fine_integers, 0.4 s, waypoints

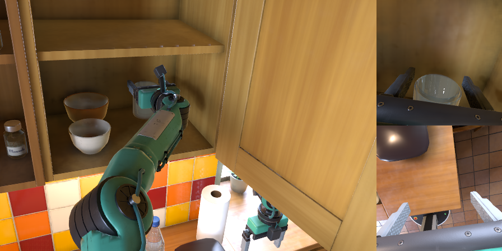R 600 -251 265, 0 0 -100, 0 -100 0, 110. L 950 9 679, 100 5 1, 5 -100 0, 86. Camera 60 288 1041, 80 -38 -47, -40 -92 8
59996,-25094,26460,-31404,1,35,11000,94964,886,67915,-21850,-497,-22098,8626

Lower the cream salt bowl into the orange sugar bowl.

59973,-25046,26469,-31411,5,29,11000,93335,1878,69134,-21703,-535,-22248,9526
